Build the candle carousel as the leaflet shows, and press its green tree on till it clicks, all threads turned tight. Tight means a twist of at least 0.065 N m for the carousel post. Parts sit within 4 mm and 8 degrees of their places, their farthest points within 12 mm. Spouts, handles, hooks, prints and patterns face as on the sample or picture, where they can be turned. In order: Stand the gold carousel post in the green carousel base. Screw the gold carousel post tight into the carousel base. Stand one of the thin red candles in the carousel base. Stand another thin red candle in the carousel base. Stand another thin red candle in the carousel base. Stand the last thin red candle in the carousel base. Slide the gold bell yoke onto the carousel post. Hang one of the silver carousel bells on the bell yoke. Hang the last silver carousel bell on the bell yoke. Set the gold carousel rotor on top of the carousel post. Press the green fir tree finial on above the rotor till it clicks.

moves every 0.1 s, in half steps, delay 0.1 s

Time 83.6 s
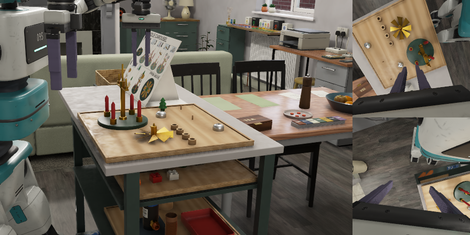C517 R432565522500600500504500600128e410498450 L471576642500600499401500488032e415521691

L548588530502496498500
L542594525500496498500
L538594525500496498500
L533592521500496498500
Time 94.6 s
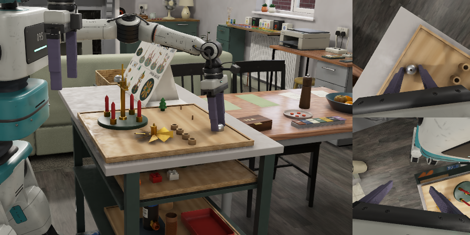C517 R432565522500600500504500600128e410498451 L539623618514599493454500411051e458542643

hold
hold
hold
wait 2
L500482500
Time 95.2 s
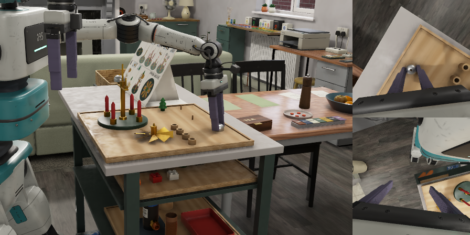C517 R432565522500600500504500600128e410498451 L539623618513599493454500411038e458542643

L498462500
L494442502500502500500
L484432501
L458428501500506500500
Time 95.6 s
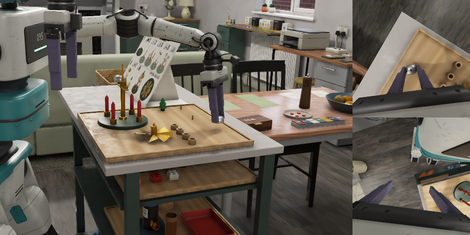C517 R432565522500600500504500600128e410498451 L538613618514599493453500412038e458538644

L430432503500512502500
L413438505500516502500e448440578
L405444505500518502500e444448574
L402450502498518502500e445460568
